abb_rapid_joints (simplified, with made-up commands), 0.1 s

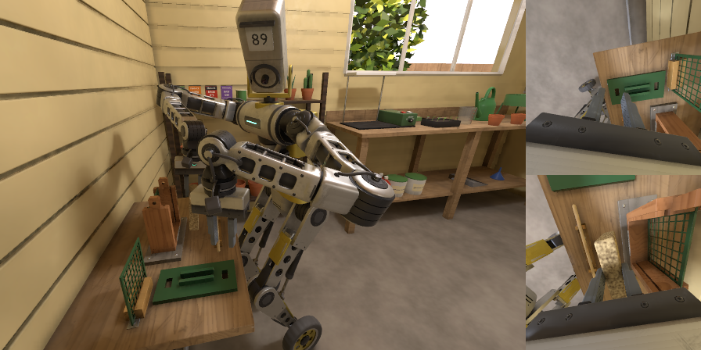R joints 106 11 -106 111 -85 75 22, 343 12 170, 10 -3 -99, 97 -23 10, 30. L joints 41 70 -30 121 83 -107 91, 356 330 190, 1 -1 -100, 76 -65 2, 30. Torso joints 350. Base. Camera 493 750 514, -46 -81 -37, -87 49 -1
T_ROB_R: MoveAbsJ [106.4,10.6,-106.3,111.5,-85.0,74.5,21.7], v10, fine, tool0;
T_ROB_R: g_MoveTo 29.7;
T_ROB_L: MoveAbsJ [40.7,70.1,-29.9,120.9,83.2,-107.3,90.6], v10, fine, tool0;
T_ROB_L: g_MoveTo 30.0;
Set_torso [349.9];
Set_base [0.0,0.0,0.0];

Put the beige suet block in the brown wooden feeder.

T_ROB_R: MoveAbsJ [105.7,9.2,-106.9,107.9,-85.3,74.6,23.6], v150, fine, tool0;
T_ROB_R: g_MoveTo 0.1;
T_ROB_L: MoveAbsJ [54.2,60.5,-42.2,113.7,79.6,-109.3,99.7], v600, fine, tool0;
Set_torso [351.1];
Set_base [-0.3,0.0,0.0];
